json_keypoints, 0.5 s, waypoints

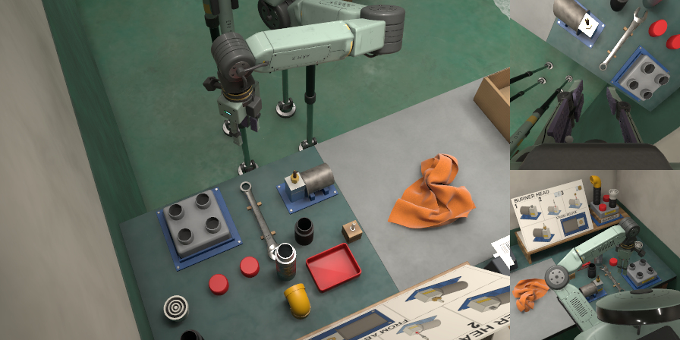R 575 -243 236, 0 -1 -100, 60 -80 0, 40. Camera 1213 -384 1184, -49 12 -87, 35 93 -7
{"arm": {"points": [575.9, -242.5, 356.3, 557.3, -219.1, 236.2, 593.3, -267.2, 236.3]}}

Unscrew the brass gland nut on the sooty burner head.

{"arm": {"points": [660.2, -159.1, 307.1, 634.0, -144.3, 187.1, 686.6, -173.5, 187.1]}}
